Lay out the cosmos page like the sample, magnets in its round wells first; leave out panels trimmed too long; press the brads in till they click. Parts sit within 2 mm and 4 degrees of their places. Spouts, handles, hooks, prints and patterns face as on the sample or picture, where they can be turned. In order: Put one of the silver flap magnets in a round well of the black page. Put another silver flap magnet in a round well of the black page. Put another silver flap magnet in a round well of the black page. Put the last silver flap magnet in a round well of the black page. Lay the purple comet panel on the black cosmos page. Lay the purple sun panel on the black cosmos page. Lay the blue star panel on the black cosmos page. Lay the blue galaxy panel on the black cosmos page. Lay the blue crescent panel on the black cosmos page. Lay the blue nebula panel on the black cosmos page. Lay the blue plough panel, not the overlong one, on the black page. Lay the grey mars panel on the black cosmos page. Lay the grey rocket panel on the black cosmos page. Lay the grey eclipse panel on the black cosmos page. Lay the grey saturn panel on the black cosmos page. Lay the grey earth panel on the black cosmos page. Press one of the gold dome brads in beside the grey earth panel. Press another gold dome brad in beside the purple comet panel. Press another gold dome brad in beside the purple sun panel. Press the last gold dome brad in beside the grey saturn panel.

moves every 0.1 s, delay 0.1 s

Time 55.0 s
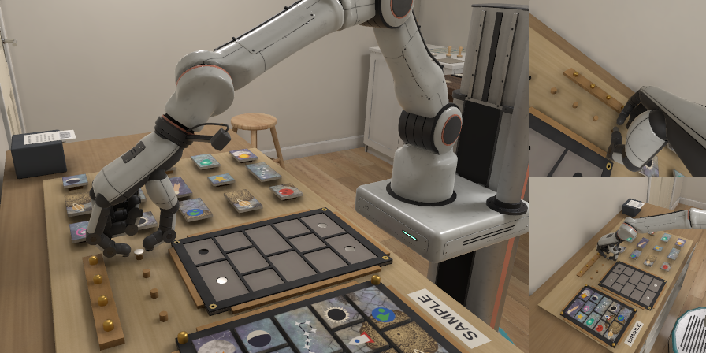C523 R448605420500600500409500458006t524547654i525587657m509562605r486557593l470555585e556512497

Rt500504500i501495500
Rt500503500i501495500
Rt500503500i500495500
Rt500503500i500495500
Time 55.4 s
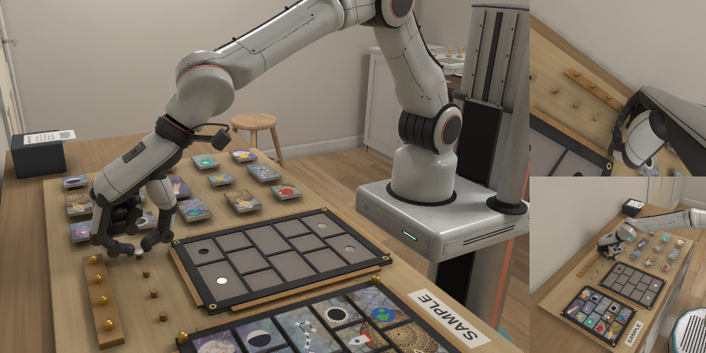C523 R448605420500600500409500458000t524551655i526581657m509562605r486557593l470555585e556512498

Rt500500499i500498499l500500499
Rm500500496r500500497l500501497
Rt501503499i501496498r500500496l501500496
Rm500500495r500500496l501501496
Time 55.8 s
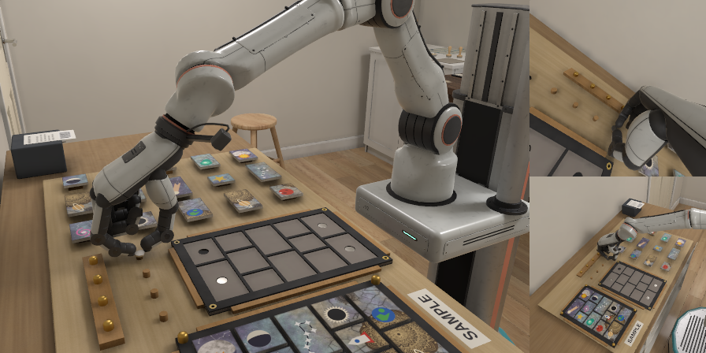C523 R448605420500600500409500458000t524551654i526579657m509562603r486557591l470556582e556512498

Ri500497499m500500496r500501496l500501497
Rt500503499l500501498
Rt500502499m500500498r500501498
Ri500499500
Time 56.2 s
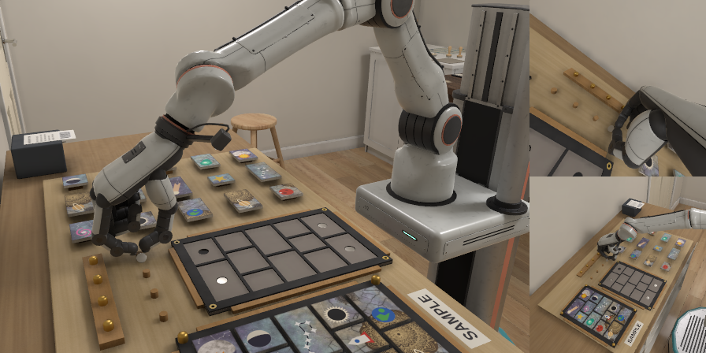C523 R448605420500600500409500458000t525554654i526577656m509562598r486558587l469557579e556512498

R500497501t499504501i500497501m499500508r500499507l501498506
R500493501
R501493501t500504500
R501495501t501501499i501497499m500501501r500500501
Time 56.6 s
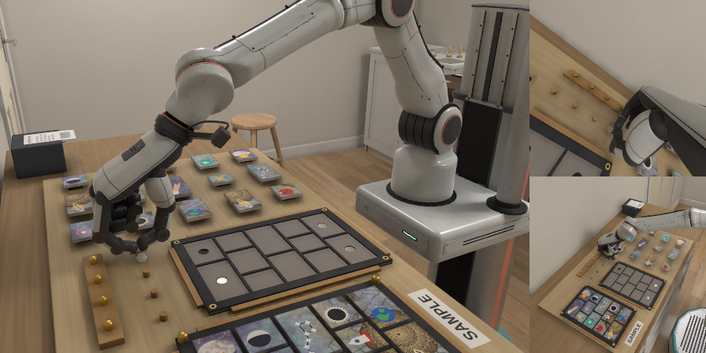C523 R448603420500600500409500458000t524557655i526576658m509561604r486557593l470555584e556512498

Rt501502499i501496498m500501497r500500497l500501497
Rm500500497l501500497
Rt500501499i500498499m500499497r500500497
R501499500t500497499i499504499m500500501r500500501l500500501
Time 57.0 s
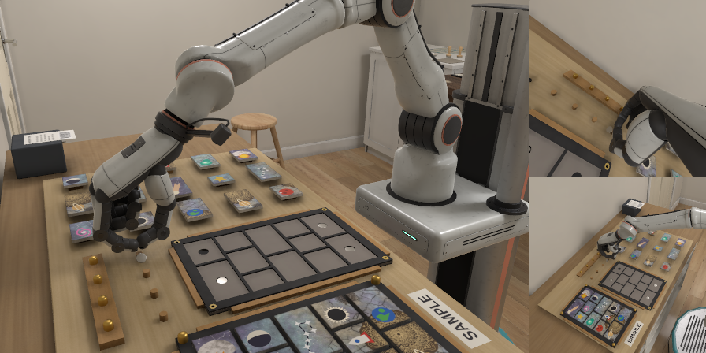C523 R448603420500600500409500458000t524557655i527574657m509562602r486557591l470555582e556512498

R502499498t500492500i499510500m500500503r500500503l500500502
R503500497t500492500i499510500l500500502
R503500496m500500502l500500502
R503500496
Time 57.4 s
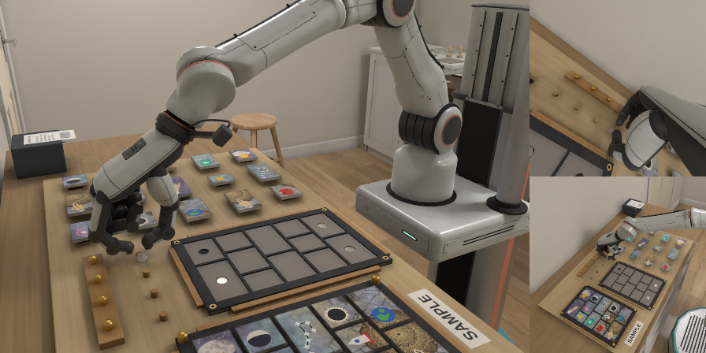C523 R449603419500600500409500459003t524549655i526584657m509561605r486557593l470555584e556512497

R502501497
R502503498
R501504499
R501503500
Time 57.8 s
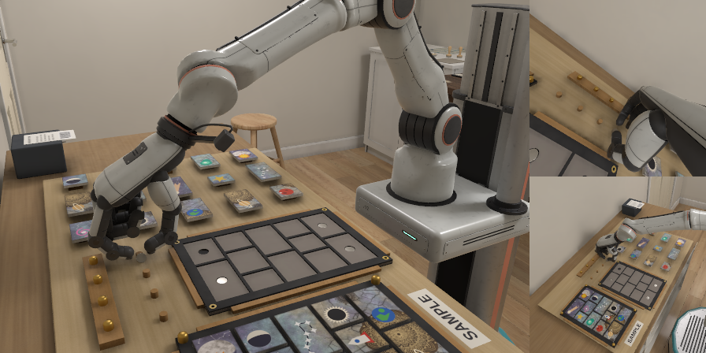C523 R450605417500600500409501458004t524548654i526585657m509562605r486557593l470555585e556513496

R501502501
R501501501
hold
hold
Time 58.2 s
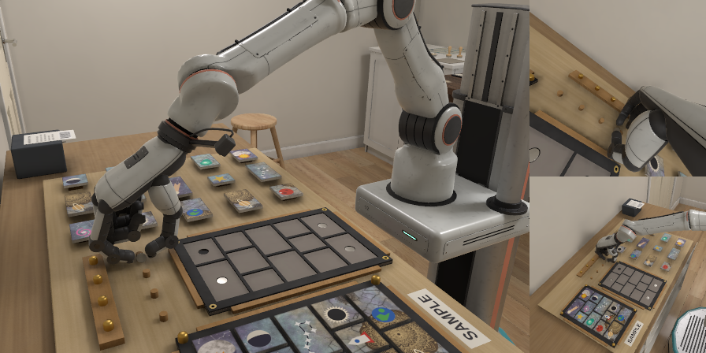C523 R450606417500600500409500458004t524548654i526585657m509562605r486557593l470555585e556513496

R500499502t500504500i500496500
Rt500506500i500495500
Ri500495500
Rt500503500i500495500
Rt500500499i500497498l501500499
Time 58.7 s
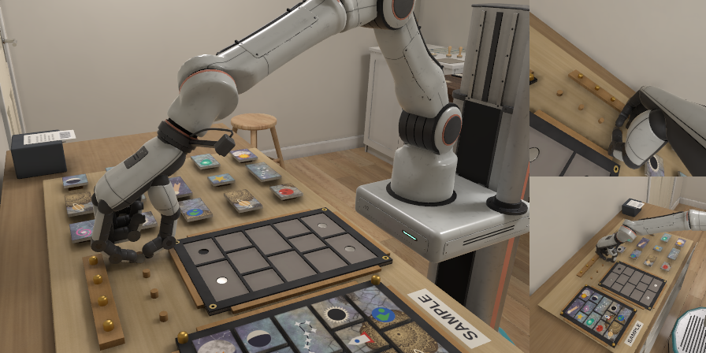C523 R450606417500600500409500458000t524552655i526582657m509561605r486557593l470555585e556513496

Rm500500496r500500497l501501497
Rt501503499i501496498r500500496l501500496
Rt500502500m500500495r500500496l500500496
Rt500501501i500499501m500500504r499500503l500500503
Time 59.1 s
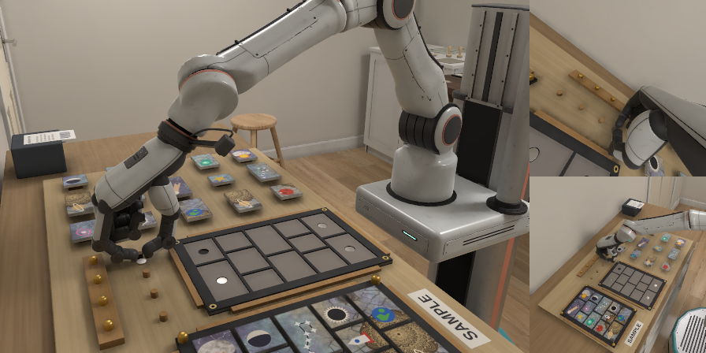C523 R450606417500600500409500458000t524553654i526578656m509562602r486557591l470556582e556513496

Rt500504501i500496501l500500504
hold
Rt500505500r500500501
Rt500502499i501497499m499501499r500500499l500500499
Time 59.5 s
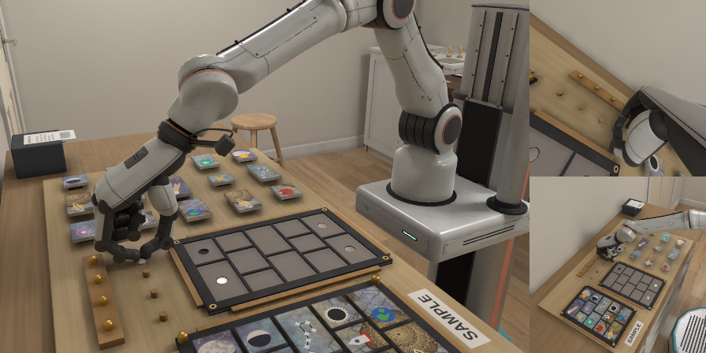C523 R450606417500600500409500458000t525556655i526575657m509561605r486557594l470556585e556513496

R501498499t500502498i501496498m500500496r500501496l500501497
R502498497t500502498m500500495r500500496l501500496
R504499495m500500495r500500496l501501496
R504500494m500500496r500501496l501501497
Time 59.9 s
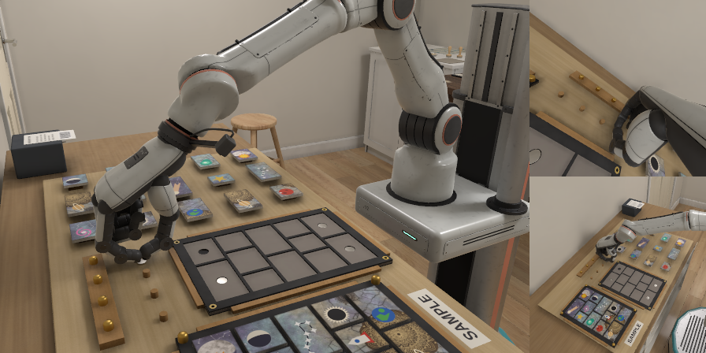C523 R450606416500600500409500458000t524557655i527574657m509562601r486557590l470556581e556513496

R503501494l500501498
R503502496i500498499m500500498
R502502499
R501501501t500502499l501500499
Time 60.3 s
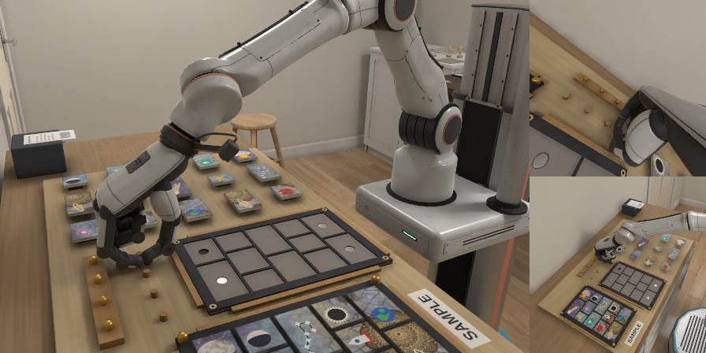C523 R451607414500600500409500458000t524557655i527574657m509562597r486558587l469557579e556513495

R500501501
hold
hold
Rt500502499i500499499
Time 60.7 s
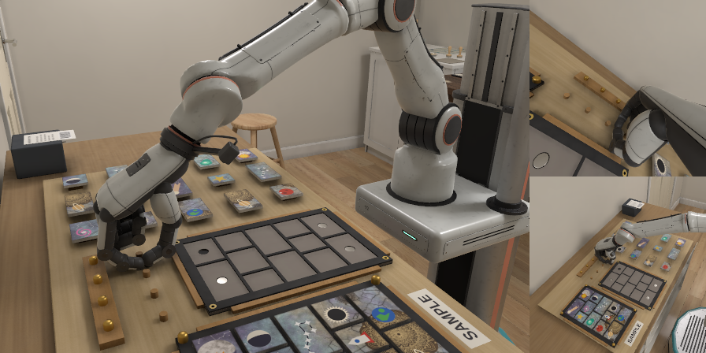C523 R451607414500600500409500458000t524557655i526574657m509562597r486558586l470557578e556514494

hold
Ri501499499
R501498501
R501496501t500501499
R500493502i500499499
R499490503t500497499i499504499m500500503r500500502l500499502
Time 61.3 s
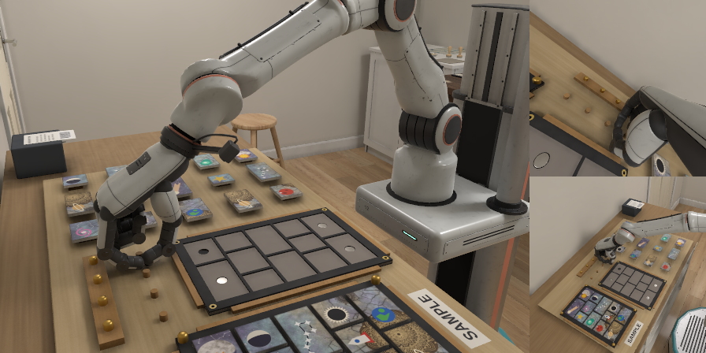C523 R451606414500600500409500458000t524557654i527575657m509562597r486558586l470557578e556514495

R499489506t500492500i499509500r500498504l500500504
R499489509t500491500i498511500m500500503r500498505l500500504
R498491510m500500503r500499504l500500502
R498494508m500500503r500500503l500499502
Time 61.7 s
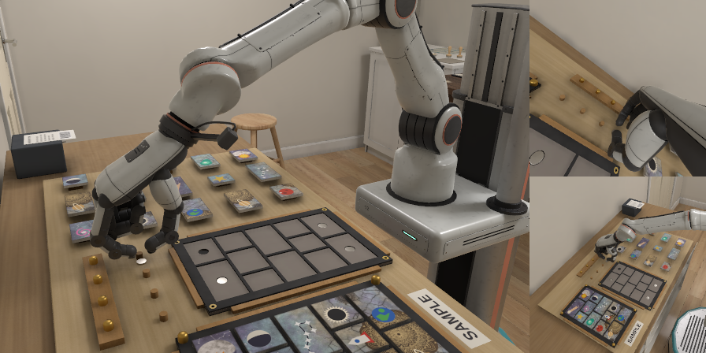C523 R451602416500600500409500459004t524549654i526585656m509562600r486556591l469557582e557512496

R498496506m500500503r500501502
R499497504m500500503
R500498503l501499501
hold
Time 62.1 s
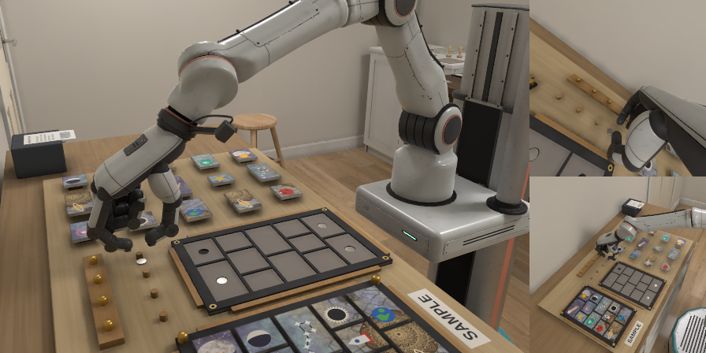C523 R450601418500600500409500458006t524547654i525587656m509561604r486557594l469556584e557512497

Rl501500501
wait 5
R500506499
R501513496
R501513497
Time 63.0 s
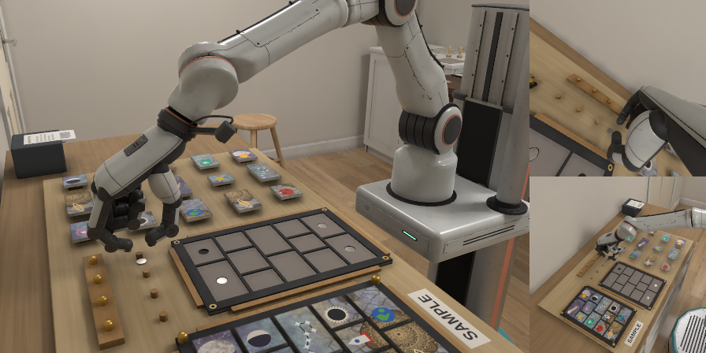C523 R450602418500600500409500458006t524547654i525587656m509561605r486557594l470556585e557512497

R501507500
R500502502
R500501501
hold
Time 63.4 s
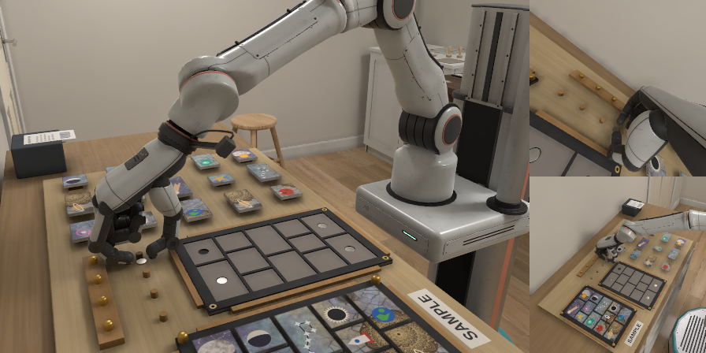C523 R450606417500600500409500458006t524547654i525587656m509561605r486557594l470556585e556513496

hold
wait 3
R501500501
hold
R501500501
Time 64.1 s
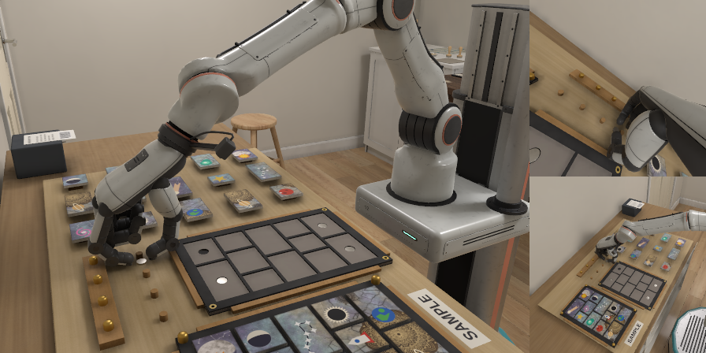C523 R450607417500600500409500458006t524547654i525587656m509561605r486557594l470556585e556513496

hold
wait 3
R500500502
hold
R500500501
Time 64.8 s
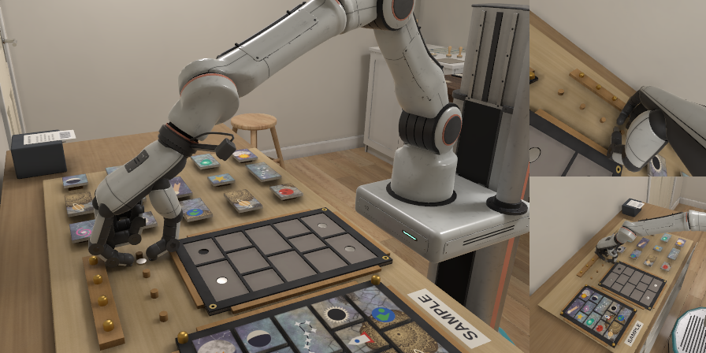C523 R450607417500600500409500458006t524547654i525587656m509561605r486557594l470556585e556513496

hold
hold
R501499501
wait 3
R500500501
hold
R501500501t500501501
R501501501i500500501
hold
Ri500499501
hold
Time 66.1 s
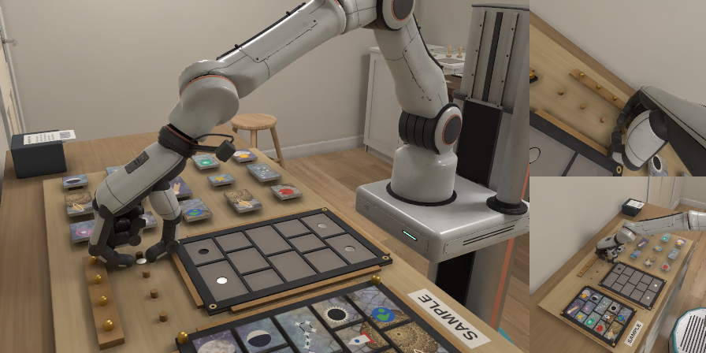C523 R450608417500600500409500459005t524548655i525586657m509561605r486557594l470556585e556513496

hold
R501499501
R501500501t500502500i500498501
Rt500505500i500496500
hold
Rt500504500i501496500
Rt500503499i501497500
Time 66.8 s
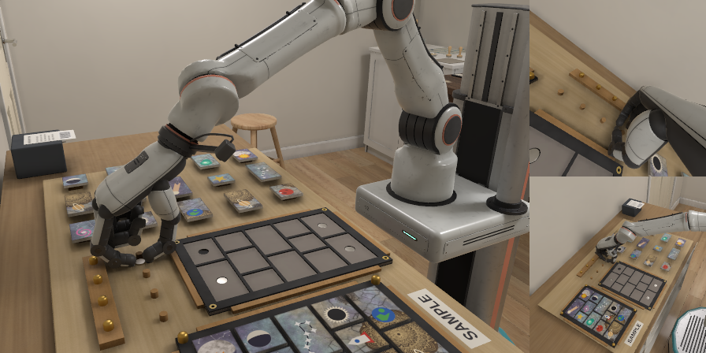C523 R450608417500600500409500458000t524552655i525583657m509561605r486557594l470556585e556513496

Rt500499499i500500499
Rt500502498i500498499m500500497r500500497l500500497
Ri500498499m500499495r500500496
Rm500500495r500500496l501500496
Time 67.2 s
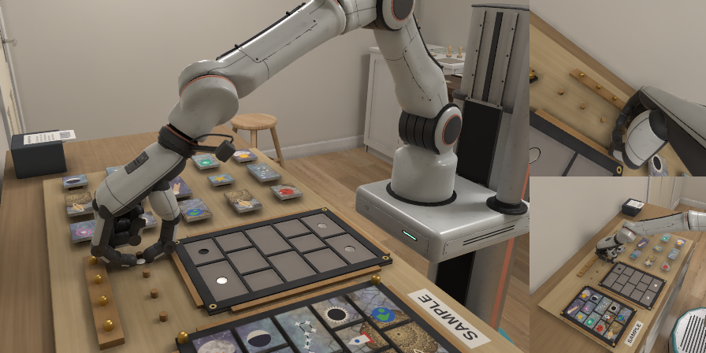C523 R450608417500600500409500458000t524552655i526582656m509562603r486557592l470556583e556513496

R500499502m500500495r500500496l501501496
R500498502t501502499i500497499m500500496r500500496
R500496501m500501496r500501496l500501497
R501495501i500498499
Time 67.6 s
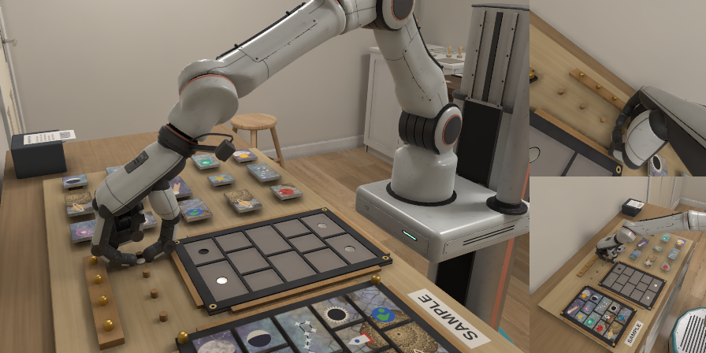C523 R450608417500600500409501458000t524552655i526582656m509561597r486557587l470557578e556513496

R501496501m500501500r499502499
hold
Rt500502499l500500501
hold
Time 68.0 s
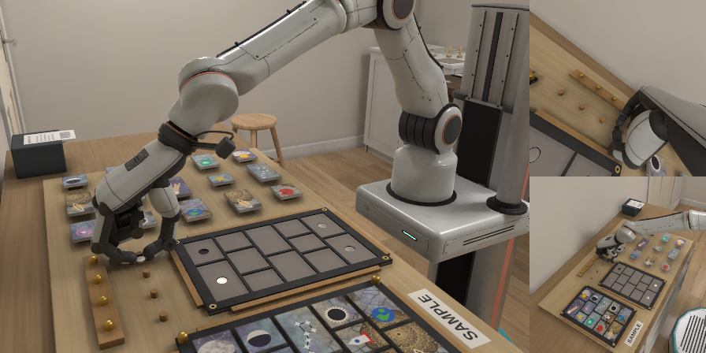C523 R450607417500600500409500458000t525552655i526582656m509563596r486559585l470557577e556513496

R500498501
R500494501
R501488501
R506480502
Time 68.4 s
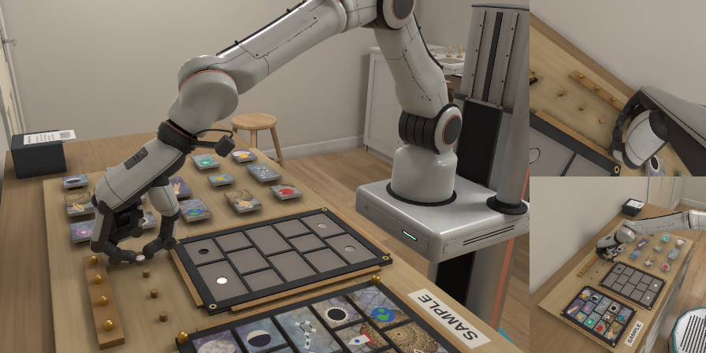C523 R450605417500600500409501459000t524552655i526582656m509563596r486559586l469557578e556513496

R514476504
R528480508
R539490510
R542499510501500500500
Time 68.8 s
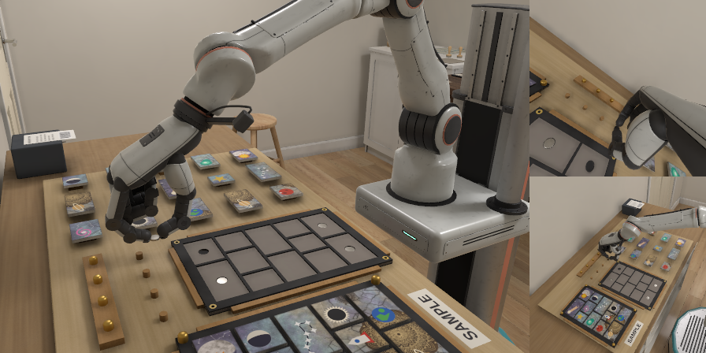C523 R458597419500600500409500459000t524552655i526582656m509563596r486559586l469557578e562508500

R537505510
R528511508
R520515506
R511514503l501500500
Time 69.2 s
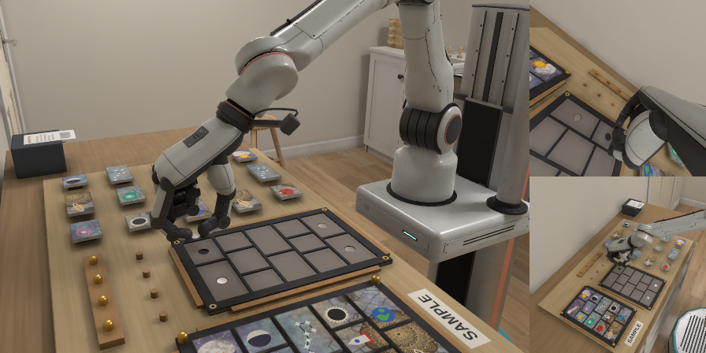C523 R472600423499600501409499459000t524552655i526582656m509563596r486559586l469557578e573502506

R505510501
R502506501
R501503501
hold
